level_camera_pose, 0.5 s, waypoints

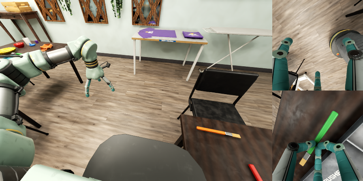R 895 477 -236, 25 97 -4, -95 26 16, 4, tips 0 -15 144, 5 5 140, -6 5 140. L -220 401 441, 0 100 0, 98 0 -20, 142, tips 0 82 147, 71 -41 147, -71 -41 147. Base. Camera 537, 0 69 72, 100 0 0
R724619191525597496405526516004t500500500i500500500m500500500 L445600360500600500598500480142t500500500i500500500m500500500 B500500500

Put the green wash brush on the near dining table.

R721607194526597496405526515016t500524484i478485479m522485479 B501500500
